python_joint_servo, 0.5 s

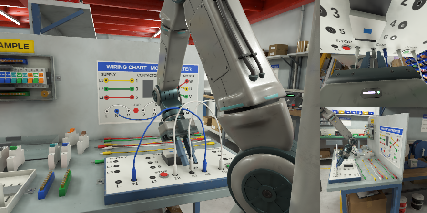R joints -29 20 -36 126 4 72 164, 318 -28 58, -58 -5 -82, 9 -100 0, 19. Torso joints 472. Base. Camera -118 289 292, 88 -45 -14, -45 -89 2
arm.servo_j([-0.509, 0.349, -0.631, 2.200, 0.063, 1.263, 2.857])
arm.gripper.move(0.019)
torso.move(0.472)
base.move(0.000, 0.000, 0.000)

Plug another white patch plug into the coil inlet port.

arm.servo_j([-0.533, 0.265, -0.648, 2.219, 0.029, 1.291, 2.889])
